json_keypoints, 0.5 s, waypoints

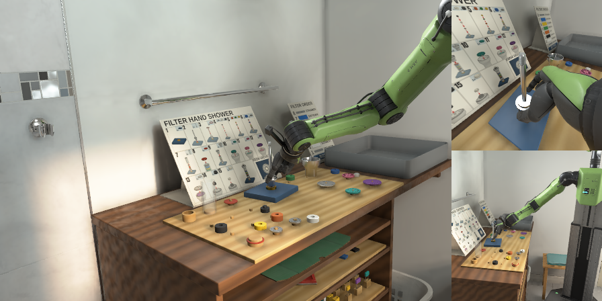R 356 -606 69, 38 -40 -84, -72 -69 0, 34, tips 15 14 124, 15 81 125, 7 44 69, -10 41 62. Base. Camera 914 514 427, -33 -92 -21, -93 35 -6
{"arm": {"points": [311.0, -558.3, 169.2, 375.7, -587.1, 68.7, 336.8, -624.4, 68.8], "thumb": [14.6, 13.5, 124.2], "index": [14.8, 80.9, 125.0], "middle": [6.7, 44.0, 69.1], "ring": [-10.2, 40.6, 62.1]}, "base": [0.0, 0.0, 0.000]}

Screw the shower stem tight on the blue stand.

{"arm": {"points": [287.8, -602.1, 166.0, 358.3, -579.8, 67.8, 355.2, -633.4, 68.0], "thumb": [14.8, 12.8, 124.2], "index": [15.0, 80.7, 124.8], "middle": [6.3, 43.7, 73.7], "ring": [-10.2, 39.8, 65.8]}}
